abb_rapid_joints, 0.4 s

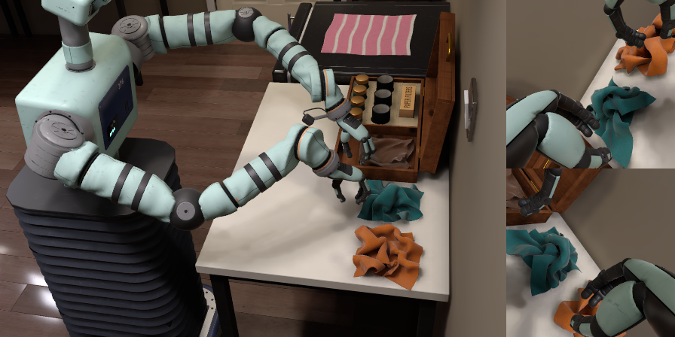R joints 66 15 -25 65 50 -90 52, 670 -64 109, 1 0 -100, 98 18 1, 22, tips 13 22 104, 18 56 105, 3 57 105. L joints 94 39 -92 67 91 -48 48, 671 90 110, 1 0 -100, -93 36 -1, 25, tips 12 -21 104, 18 -58 105, 4 -58 105. Torso joints 242. Base. Camera 773 -1150 1087, -23 75 -62, 97 21 -10
T_ROB_R: MoveAbsJ [66.1,15.1,-25.4,65.1,50.0,-90.4,52.1], vmax, fine, tool0;
T_ROB_R: g_MoveTo 21.5;
T_ROB_R: Set_thumb [12.7,22.3,103.8];
T_ROB_R: Set_index [17.8,56.1,105.0];
T_ROB_R: Set_middle [3.0,56.8,105.4];
T_ROB_L: MoveAbsJ [94.1,39.4,-91.7,66.7,91.3,-47.8,48.3], vmax, fine, tool0;
T_ROB_L: g_MoveTo 24.6;
T_ROB_L: Set_thumb [12.3,-20.9,104.1];
T_ROB_L: Set_index [17.8,-58.0,105.2];
T_ROB_L: Set_middle [3.6,-58.1,105.0];
Set_torso [241.6];
Set_base [0.0,0.0,0.0];

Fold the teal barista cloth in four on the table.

T_ROB_R: MoveAbsJ [67.7,11.3,-29.1,53.8,49.6,-73.9,35.6], vmax, fine, tool0;
T_ROB_R: g_MoveTo 18.2;
T_ROB_R: Set_thumb [12.7,25.0,103.9];
T_ROB_R: Set_index [17.8,53.3,104.6];
T_ROB_R: Set_middle [3.0,54.2,104.8];
T_ROB_L: MoveAbsJ [89.5,37.4,-91.9,62.6,86.1,-42.3,47.1], vmax, fine, tool0;
T_ROB_L: g_MoveTo 25.9;
T_ROB_L: Set_thumb [12.5,-21.3,104.2];
T_ROB_L: Set_index [17.8,-59.0,105.2];
T_ROB_L: Set_middle [3.6,-59.1,105.0];
